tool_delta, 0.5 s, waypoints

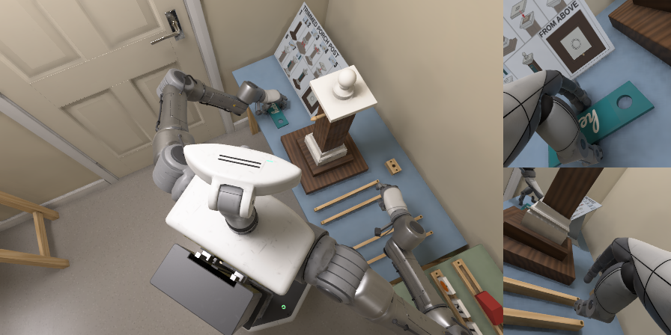R 392 1229 350, -3 93 37, -7 -37 92, 18, tips 15 27 134, 16 75 135, 7 47 80, -11 43 71. L 5 1342 810, 1 100 1, -90 1 -43, 68, tips 12 -8 133, 25 -93 135, 7 -93 135, -11 -43 71. Base. Camera 1997, -7 93 36, 100 8 0

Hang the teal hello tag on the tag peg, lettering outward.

R500500500500500500499t500501500i500500500m500500500r500500500 L500500504500500500481t502489501i500511500m500510500r500500500 B500500500
